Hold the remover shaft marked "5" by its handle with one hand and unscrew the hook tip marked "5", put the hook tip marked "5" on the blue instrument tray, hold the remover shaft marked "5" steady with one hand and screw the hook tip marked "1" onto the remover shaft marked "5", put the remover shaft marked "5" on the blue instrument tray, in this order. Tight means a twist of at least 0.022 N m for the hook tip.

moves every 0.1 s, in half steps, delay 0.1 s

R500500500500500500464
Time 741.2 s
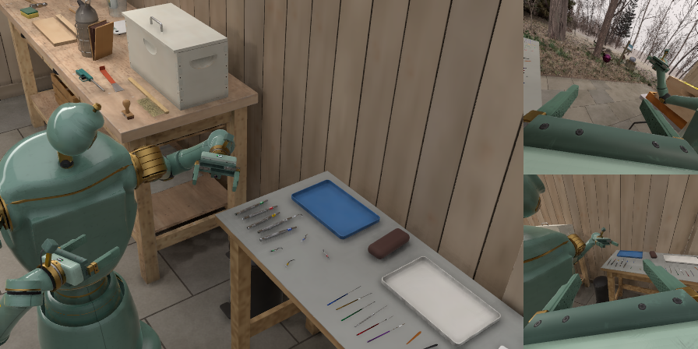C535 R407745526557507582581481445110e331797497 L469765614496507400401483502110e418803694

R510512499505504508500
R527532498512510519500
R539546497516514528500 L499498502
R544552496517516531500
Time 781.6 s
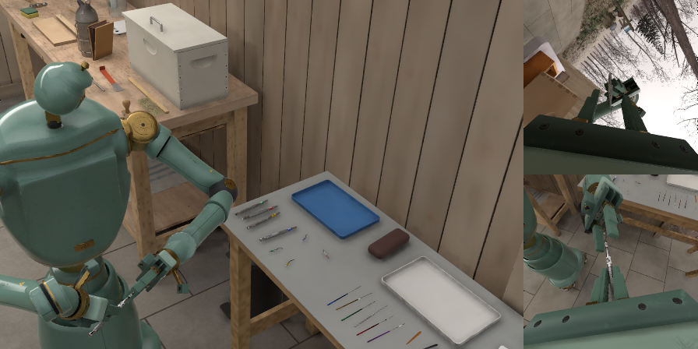C535 R420766491540574554590482460009e336741497 L425768503456491411536407492040e474775620

L500498500449490398500
L498498499450490400500
L500500500450490400500
L499500502451490399500
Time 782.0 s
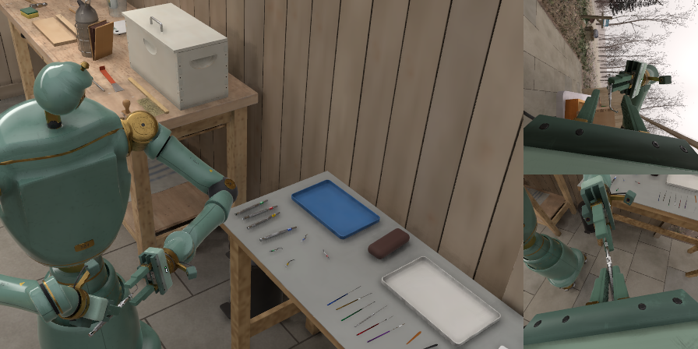C535 R420766491540574554590482460009e336741497 L425768503456491411463411527040e474775620

L499498502449488398500
L499498502449490398500
L499500502449490398500
L500500500450490400500
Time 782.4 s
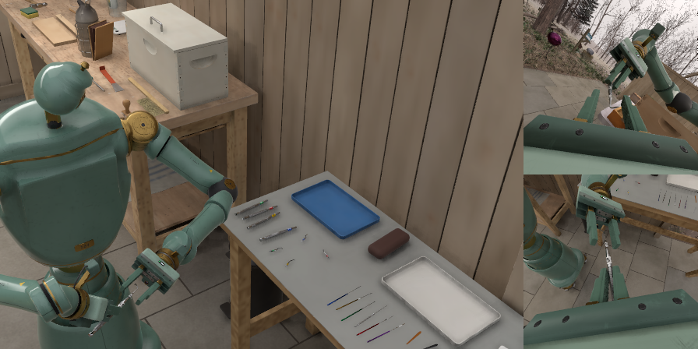C535 R420766491540574554590482460009e336741497 L425768503456492411414474545040e475775620

L499498502450490400500
L499498502455490408500
L499498502471494443500
hold
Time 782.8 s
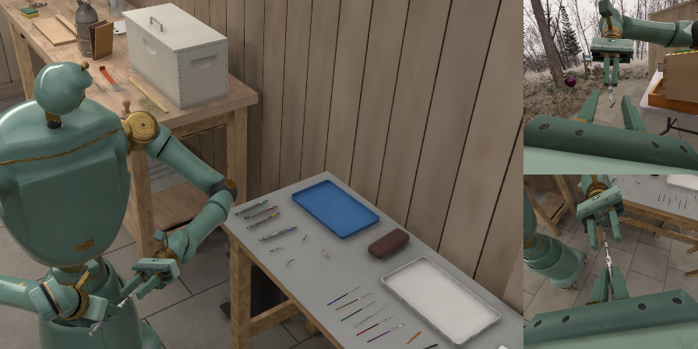C535 R420766491540574554590482460009e336741497 L425768503456492410420548535040e474775620

hold
hold
L499500502502500501460
hold
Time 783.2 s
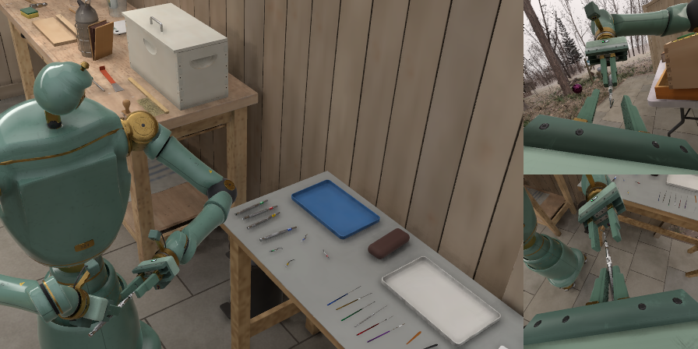C535 R420766491540574554590482460009e336741497 L425768503456492410421551534040e474775620

L500498500500500500500
hold
L499498502504502509500
L499498502522504546500
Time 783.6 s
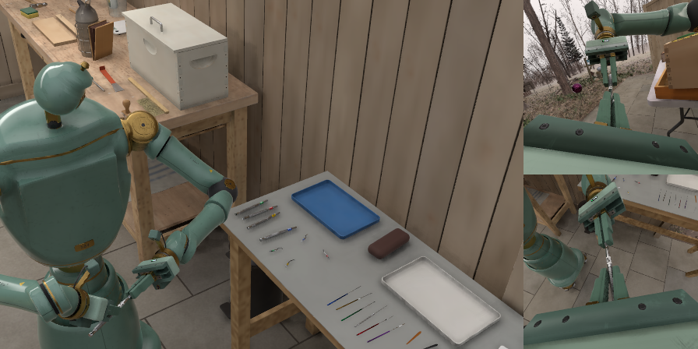C535 R420766491540574554590482460009e336741497 L425768503456492410421551534004e474776621

L499498502540508582500
L499498502550510600500
L497498501551512602500
L499498502549510601500
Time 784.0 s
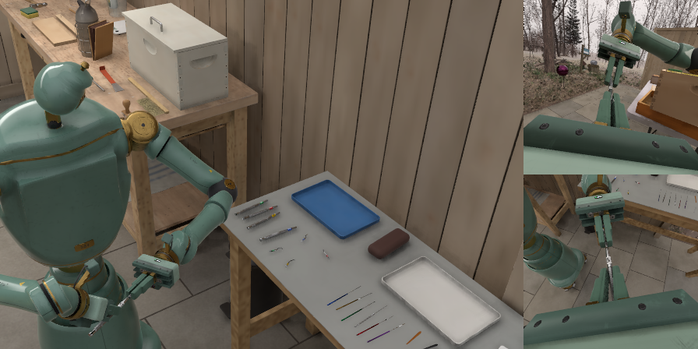C535 R420766491540574554590482460009e336741497 L425768503456492411411488545004e474775620

L499498502549510601500
L499498502549512601500
L497498501549512601500
L497498501550510600500
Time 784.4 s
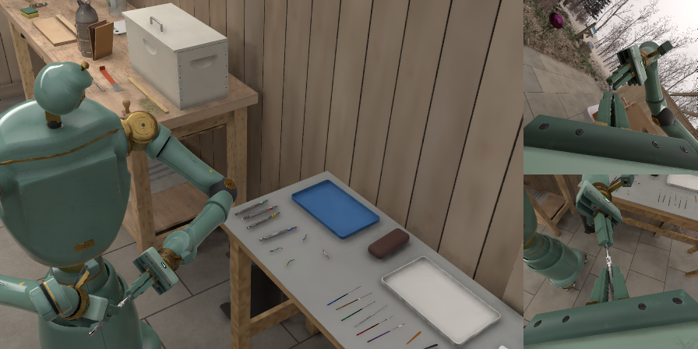C535 R420766491540574554590482460009e336741497 L425768503456491411452418532004e474775621

L499498502551512602500
L499498502551512602500
L499498502549512601500
L499498502549512601500
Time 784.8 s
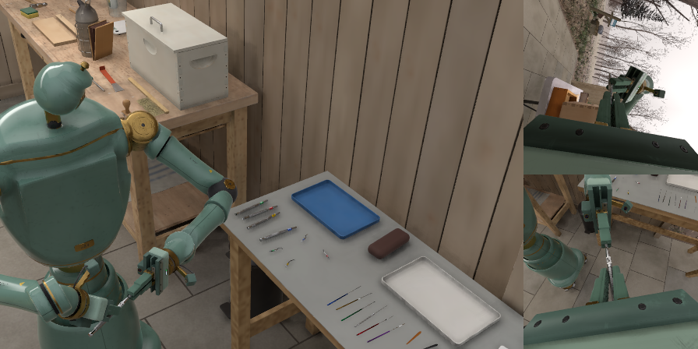C535 R420766491540574554590482460009e336741497 L425768503456491410524403498004e474775621

L499498502551512602500
L499498502551512602500
L500498500549510601500
L500498500549510601500
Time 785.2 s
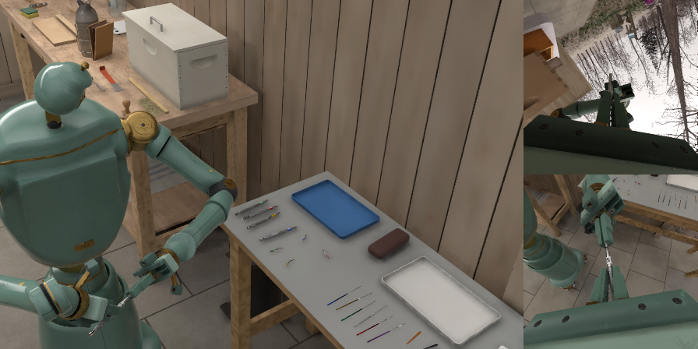C535 R420766491540574554590482460009e336741497 L425768503456491410581452466004e474775621

L499498502549512601500
L499498502549512601500
L499498502551512602500
L500498500549510601500
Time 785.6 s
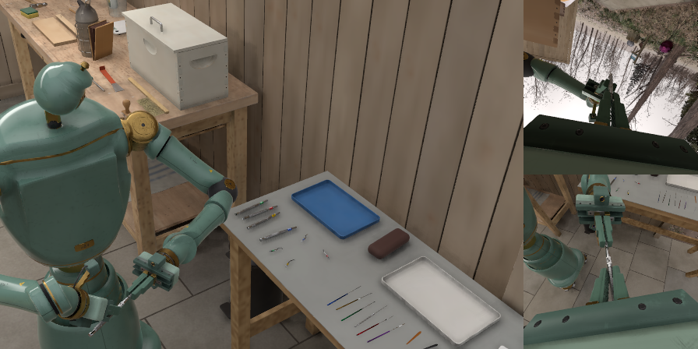C535 R420766491540574554590482459009e336741497 L425768503457491410584533456004e475775621

L500498500549510601500
L499498502549512601500
L499498502549512601500
L499498502549510601500
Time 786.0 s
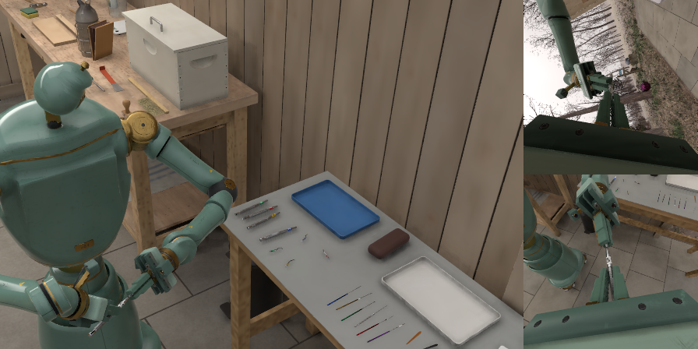C535 R420765491540574554589481459009e336741496 L425768503457492410531592476004e475774620

L500498500550510600500e485524502
L497498501549512601500e466546506
L499498502548512603500e455558508
L499498502549510601500e467540504
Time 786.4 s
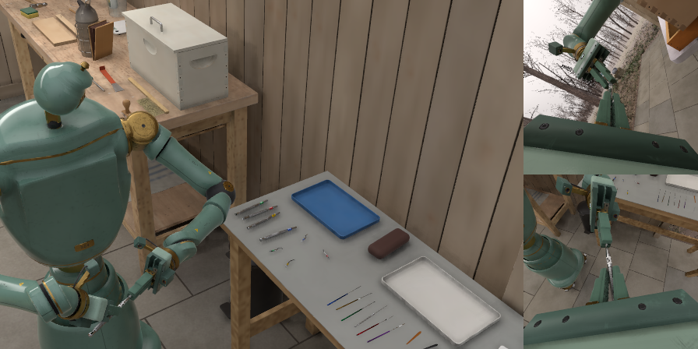C535 R420766491540574554589481459009e336741496 L425768503456492411459590512004e469782622

L499498502545508592500
L499498502526504558500
L499498502510502522500
hold
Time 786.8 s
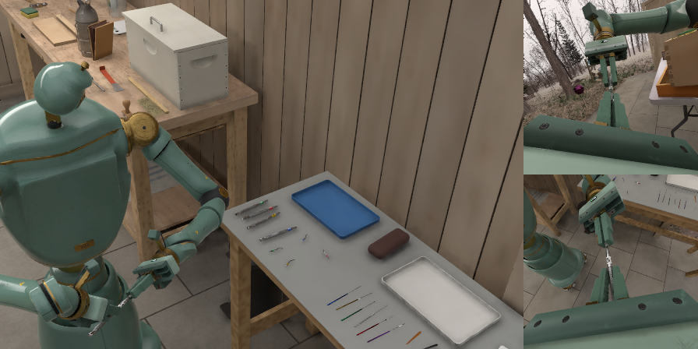C535 R420766491540574554590481459009e336741497 L425768503456492410421551534004e468784622

hold
L499498502498500499536
hold
hold
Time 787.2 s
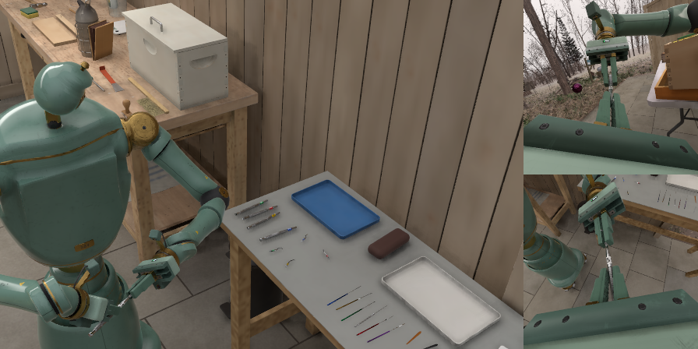C535 R420766491540574554590482460009e336741496 L425768503456492410421551534033e468784622

hold
L498500499494498490500
L500500500478496454500
L499498502460492418500
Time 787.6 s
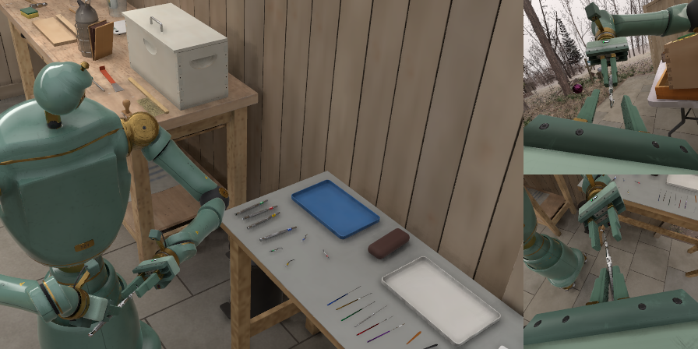C535 R420766491540574554590482460009e336741497 L425768503456492410424557532040e467784622

L499498502450490400500
L499498502449488398500e500500500
L500500500450488396500
L499498502450488396500e503496499
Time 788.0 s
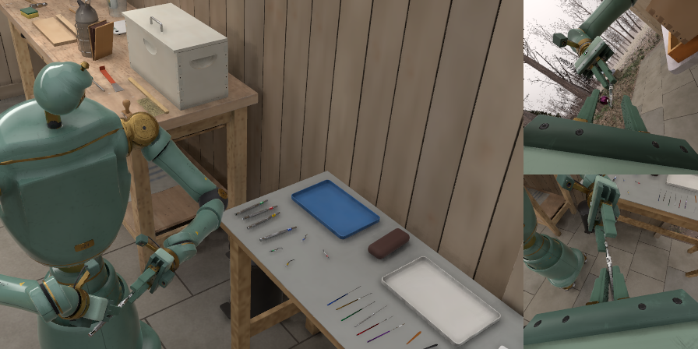C535 R420766491540574554590482460009e336741497 L425768503457492410482598500040e468784622

L499498502449490398500e500500500
L499498502449490398500
L500500500449490398500
L500500500449490398500
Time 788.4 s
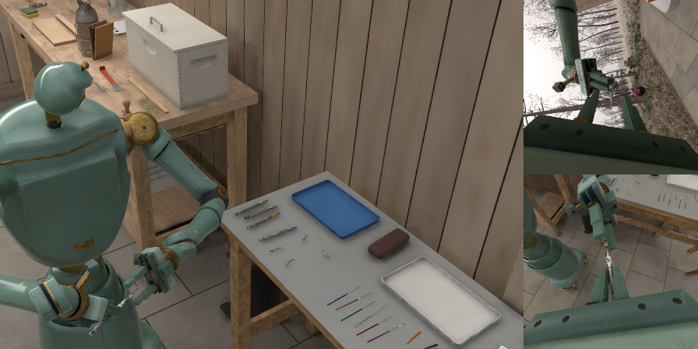C535 R420766491540574554590482460009e336741497 L425768503457491410553578467040e468784622

L499500502449488398500
L499498502449488398500
L499498502450488396500
L500498500450490396500e493508500
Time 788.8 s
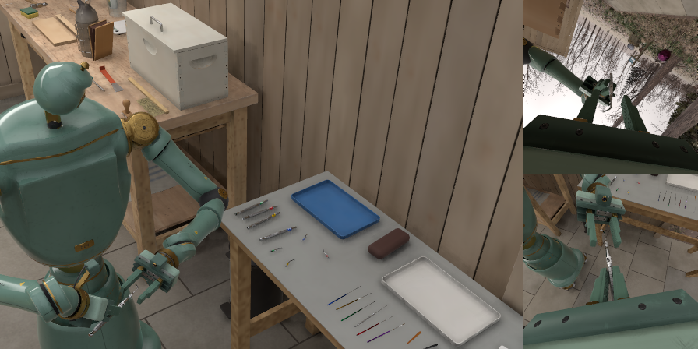C535 R420766491540574554590482460009e336741497 L425768503457491410590507456040e467784622

L499500502449490398500
L499500502449490398500
L502500501449488398500
L500498500449488398500
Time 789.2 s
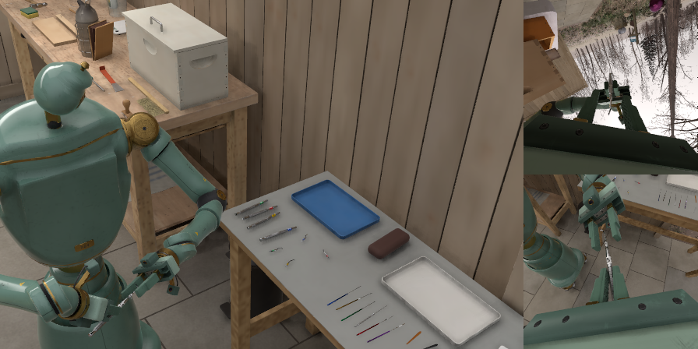C535 R420766491540574554590482460009e336741497 L425768503456491411567430474040e465787622

L499498502449488398500
L499500502449490398500e488510500
L499500502449490398500
L500500500449490398500
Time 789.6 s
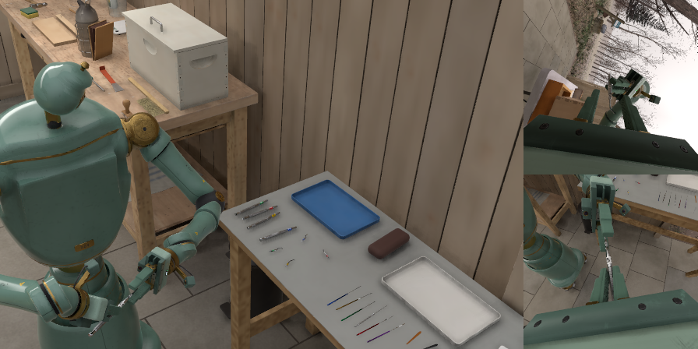C535 R420766491540574554590481460009e336741497 L425768503456491411500400510040e463789622

L500498500448488397500
L492494498452490404500e512488496
L476490493469496435500e562428481
L489498498484498467500e601370479
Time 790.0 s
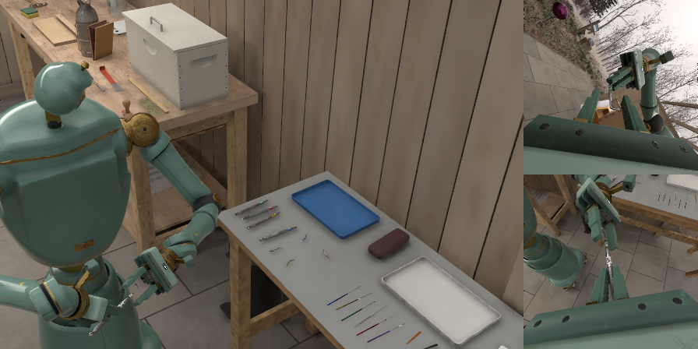C535 R420766491540574554590482460009e336741497 L424767503456492411437432538040e467784620

L515506506492496486500e580388494
L520506510493496489500e535450504
L504500505494500487500e505494503
L499500502495500485500
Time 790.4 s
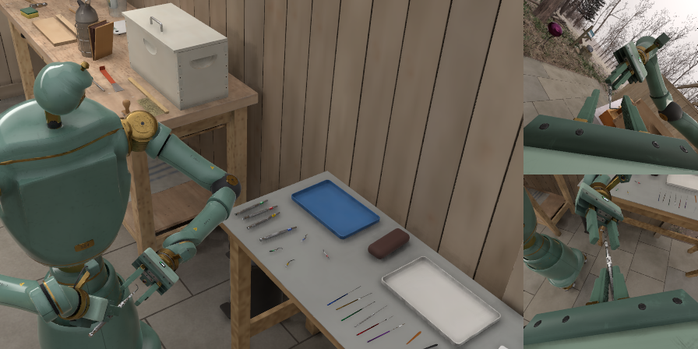C535 R420766491540574554590482460009e336741497 L425768504456491411428444541040e477770619

L500498500494498487500
L499498502494498487500
L499498502492498486500
L499500502492498486500
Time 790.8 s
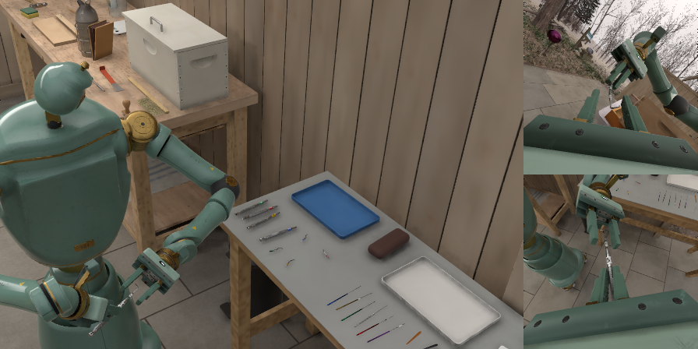C535 R420766491540574554590482460009e336741496 L425768503456492411423452542040e476772620

L499500502494498487500
L499498502494500487500
L499498502492500486500
L500498500493498484500
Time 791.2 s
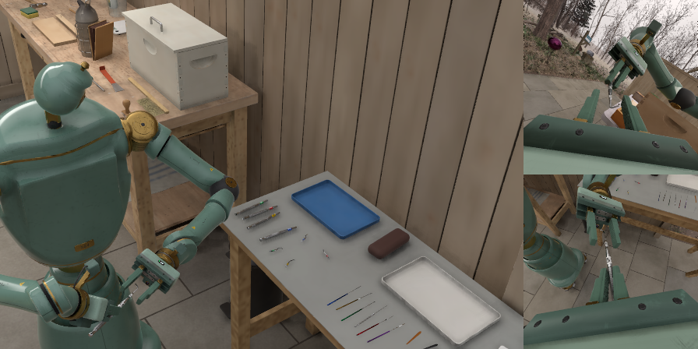C535 R420766491540574554590482460009e336741496 L425768504456491411418464544040e476771620

L500500500484496467500
L499498502465492433500
L499498502453490407500
L497500501451490399500
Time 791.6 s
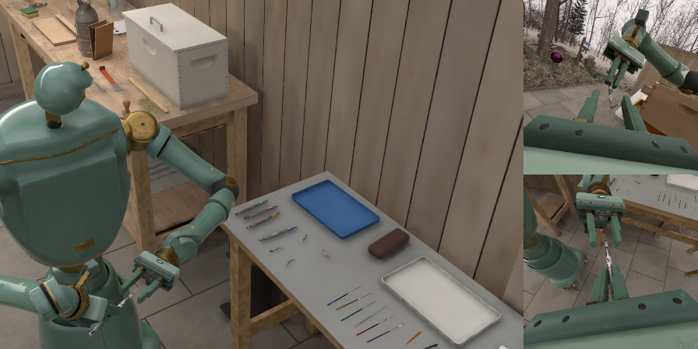C535 R420766491540574554590482460009e336741496 L425768503456491411410503544040e475774620

L499498502461492421500
L499498502480496460500
hold
hold
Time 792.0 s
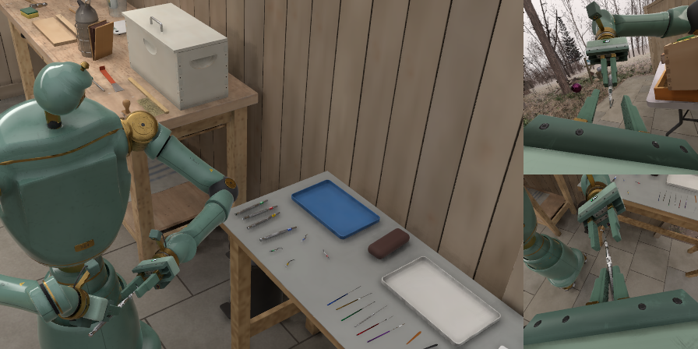C535 R420766491540574554590482460009e336741496 L425768504456492410421551534040e475774620

L500498500500500500500
L500498500500500500460
hold
L499500502
hold
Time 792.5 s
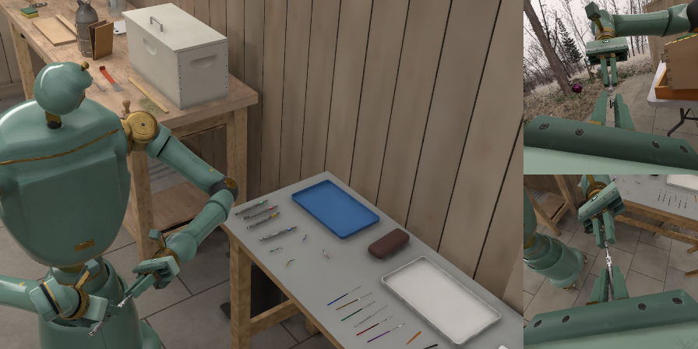C535 R420766491540574554590481459009e336741496 L425768503456492411421551534004e475774620

hold
hold
L499498502510502522500
L499498502531506561500
L499498502546510590500
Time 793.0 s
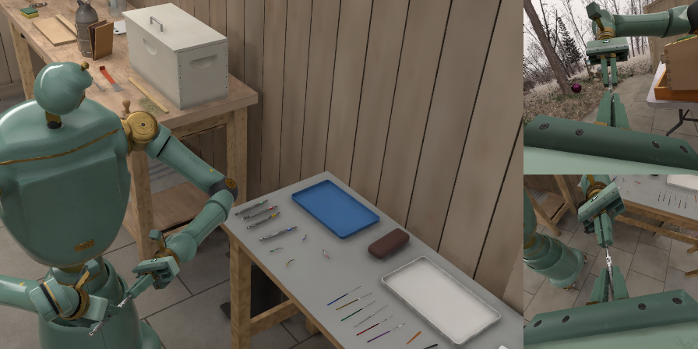C535 R420766491540574554590482460009e336741496 L425768503456492410416539537004e475774620

L499498502549512601500
L499500502551510602500
L499500502551510602500
L499498502551512602500
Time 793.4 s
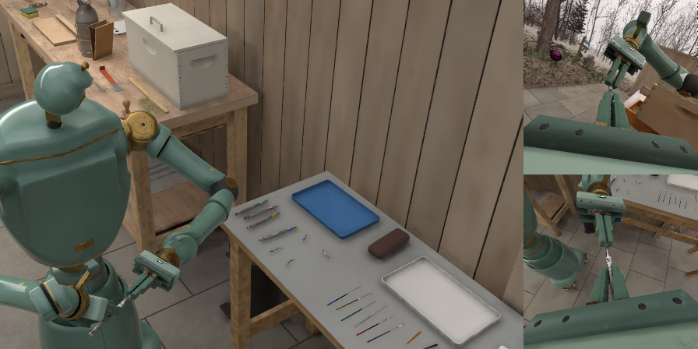C535 R420766491540574554590482460009e336741496 L425768503456492411419460543004e475774620

L499498502549512601500
L499498502549510601500
L497498501549510601500
L497498501549512601500
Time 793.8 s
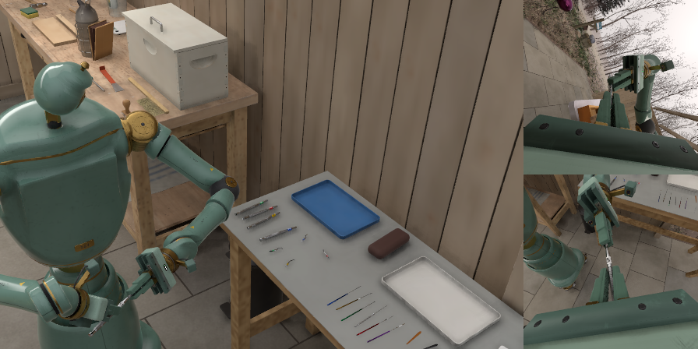C535 R420766491540574554590482460009e336741496 L425768503456491410476405521004e475774620

L499498502549512601500e509484496
L499498502550512600500
L496498502551512602500e514470492
L496496502551512602500
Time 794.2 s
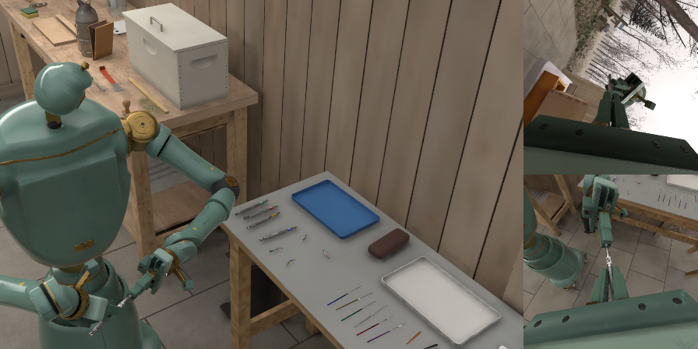C535 R420766491540574554590482460009e336741496 L425768503456491410548414485004e478769619

L499496502549512601500e511472493
L499496502549512601500
L499498502549510601500
L497498501551510602500e505490496
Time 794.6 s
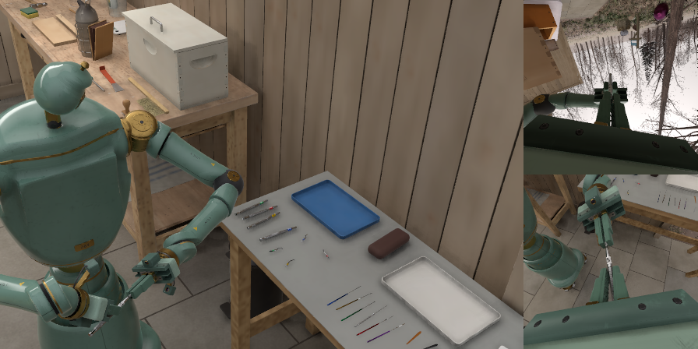C535 R420765491540574554589481459009e336741497 L425768503456491410589479459004e479765618

L499498502551512602500
L499496502549512601500e503494499
L499498502549510601500
L499498502550510604500e501496498
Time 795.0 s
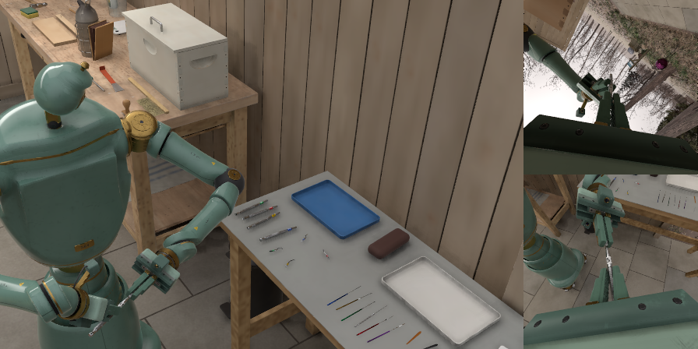C535 R420765491540574554589481459009e336741496 L425768504457492410571558460004e480764618

L499498502550510604500
L500498500551510602500
L499498502551510602500e500500500
L499498502549510601500e500498500
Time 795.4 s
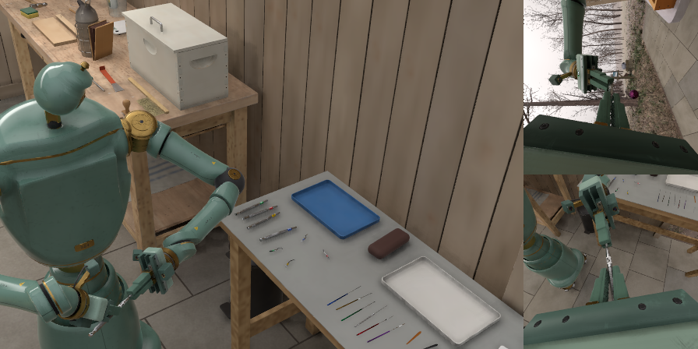C535 R420766491540574554589481459009e336741496 L425768503457492410506599489004e480764618

L499498502548510603500e500498500
L499498502550512604500
L499498502551512602500
L499498502540508582500
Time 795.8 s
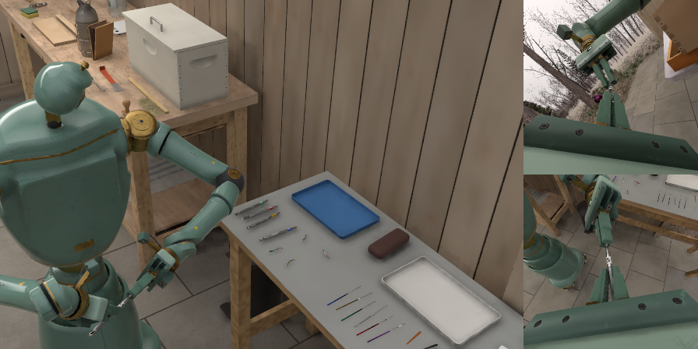C535 R420766491540574554589481459009e336741497 L425768504456492411438575524004e480764618

L499498502519504542500
Le502496497
L500500500500500500500
hold
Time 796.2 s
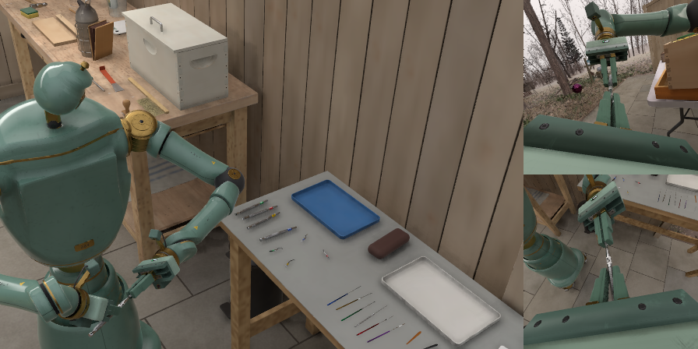C535 R420766491540574554590481459009e336741496 L425768504456492411421551534004e480763618

L497498501
hold
hold
hold
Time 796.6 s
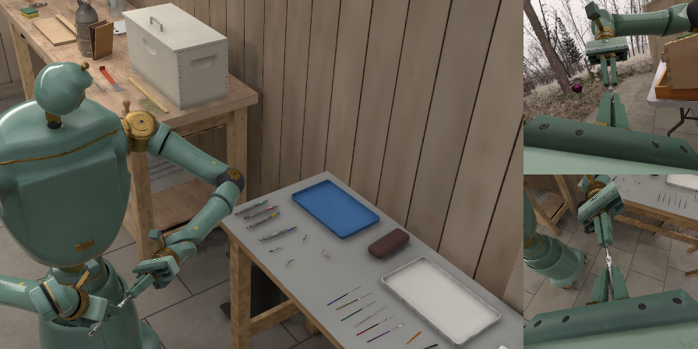C535 R420766491540574554590481460009e336741496 L425768504456492410421551534004e480763618

L499500502500500500536
hold
hold
hold
